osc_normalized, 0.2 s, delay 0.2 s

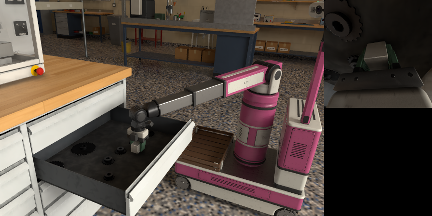R 441 759 29, 1 0 -100, -100 1 -1, 40. Camera -146 1750 728, 39 -84 -39, -90 -43 3

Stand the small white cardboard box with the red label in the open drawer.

[0.000, 0.004, -0.028, 0.000, 0.000, 0.000, 0.29]
